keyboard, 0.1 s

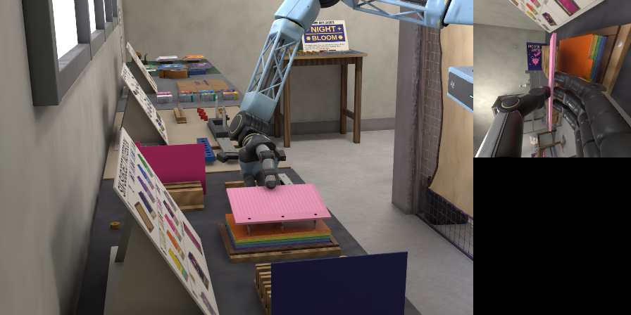R 66 423 1331, 15 27 -95, -4 96 27, 0, tips 0 -13 175, 30 9 178, 0 10 178, -30 10 178. Camera 526, -1 26 97, 100 2 0

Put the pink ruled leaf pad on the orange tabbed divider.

> a1 f3 w1
